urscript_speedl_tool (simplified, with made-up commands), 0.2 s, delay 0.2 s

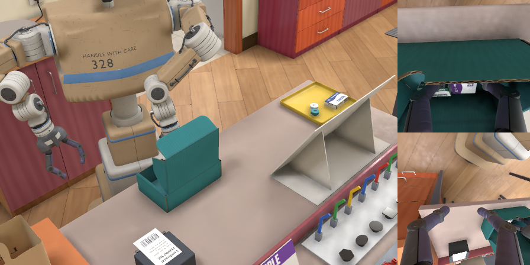R -441 931 1096, 34 94 -4, 70 -23 68, 54, tips 0 -36 146, 0 35 147. L -91 1027 1156, 27 92 -29, 74 0 68, 53, tips 0 34 146, 0 -36 146. Base. Camera 1846, -3 60 80, 100 5 0

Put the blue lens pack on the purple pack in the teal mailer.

right: speedl(in_tool([0.000, 0.000, 0.000, 0.00, 0.00, 0.00]), a=5)
right: rq_move(145)
right: set_thumb([0.000, 0.000, 0.000])
right: set_index([0.000, 0.000, 0.000])
left: speedl(in_tool([-0.015, 0.000, -0.030, 0.00, 0.00, 0.00]), a=5)
left: rq_move(137)
left: set_thumb([0.000, 0.000, 0.000])
left: set_index([0.000, 0.000, 0.000])
set_base([0.000, 0.000, 0.00])
